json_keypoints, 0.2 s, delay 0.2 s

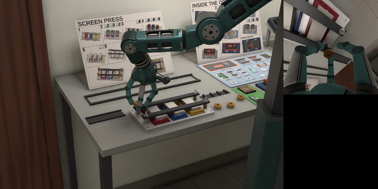R 137 475 923, -11 14 -98, -46 87 18, 42, tips 0 -29 152, 24 14 152, -27 16 153. Base. Camera -1076 472 1596, 89 0 -46, 0 -100 1
{"arm": {"points": [149.4, 457.8, 1040.7, 151.2, 447.8, 917.2, 122.4, 502.1, 928.2], "thumb": [0.0, -29.1, 152.2], "index": [24.1, 13.9, 152.5], "middle": [-27.4, 15.8, 153.0]}, "base": [0.0, 0.0, 0.000]}

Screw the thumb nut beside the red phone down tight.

{"arm": {"points": [170.0, 475.9, 1041.1, 177.1, 474.5, 917.6, 119.5, 487.8, 928.7], "index": [24.3, 14.2, 152.6], "middle": [-23.9, 13.9, 152.3]}, "base": [0.6, 0.0, -0.003]}
